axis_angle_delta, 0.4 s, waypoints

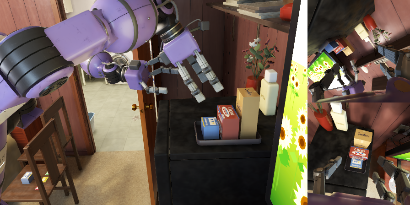R 728 9 1319, 50 -5 -86, -10 -99 0, 103. L 644 188 1288, 90 -44 -3, 41 81 41, 116. Camera 576 -626 1565, 0 91 -41, 100 -4 -9

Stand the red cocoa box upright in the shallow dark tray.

done
